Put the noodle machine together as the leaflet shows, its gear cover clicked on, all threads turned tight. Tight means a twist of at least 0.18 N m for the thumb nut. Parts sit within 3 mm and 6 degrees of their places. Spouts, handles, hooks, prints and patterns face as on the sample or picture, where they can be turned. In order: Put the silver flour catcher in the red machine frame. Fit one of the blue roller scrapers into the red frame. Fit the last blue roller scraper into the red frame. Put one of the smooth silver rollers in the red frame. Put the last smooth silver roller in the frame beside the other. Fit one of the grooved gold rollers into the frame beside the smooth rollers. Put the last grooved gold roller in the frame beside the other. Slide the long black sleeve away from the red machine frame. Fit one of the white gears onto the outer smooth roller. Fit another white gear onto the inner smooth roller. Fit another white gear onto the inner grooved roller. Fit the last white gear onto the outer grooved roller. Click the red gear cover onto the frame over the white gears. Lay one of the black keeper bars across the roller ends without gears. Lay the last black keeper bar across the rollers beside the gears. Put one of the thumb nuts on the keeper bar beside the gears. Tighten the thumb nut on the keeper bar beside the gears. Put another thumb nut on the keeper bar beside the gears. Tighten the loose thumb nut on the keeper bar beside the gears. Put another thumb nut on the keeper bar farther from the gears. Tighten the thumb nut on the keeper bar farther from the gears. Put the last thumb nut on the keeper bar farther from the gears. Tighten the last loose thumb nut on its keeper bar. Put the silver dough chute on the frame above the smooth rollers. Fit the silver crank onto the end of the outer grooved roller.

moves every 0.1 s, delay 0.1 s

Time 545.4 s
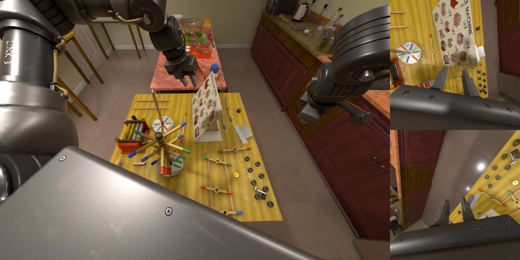C554 R603585327543586527440550437026e612493274 L501583374529592525591481463034e421512346 E522554

hold
hold
hold
B500500499
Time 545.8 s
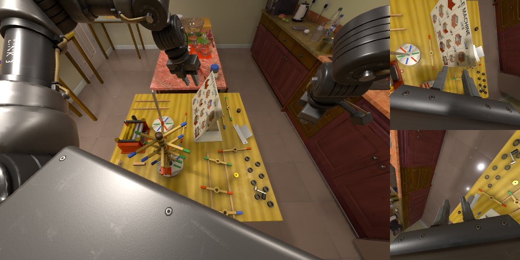C554 R603585327543586527440550437026e612493274 L501583374530592525591481462034e421512346 E522554

B500500491
B500500475
R501500499 L502500499 B500500456
R503500498 B500500442
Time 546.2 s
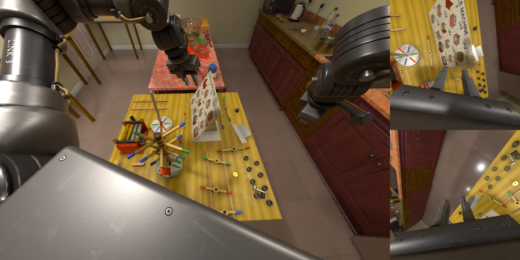C554 R603584326543586527440550437026e614493271 L502583374530592525591481462034e425512348 E522554

R505501498 L505499498 B500500433
L504499499 B500500430
B500500434
B500500443
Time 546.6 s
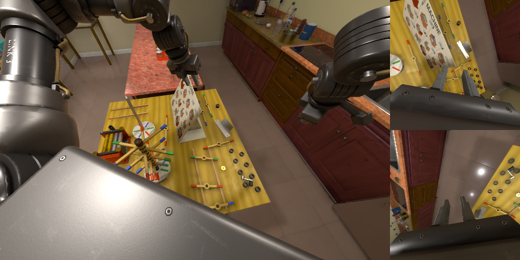C554 R603585326542586527440549437026e612493273 L502583374530592525591481462034e421512346 E522554

B500500454
L496500500 B500500471
hold
R498499501 L497500500
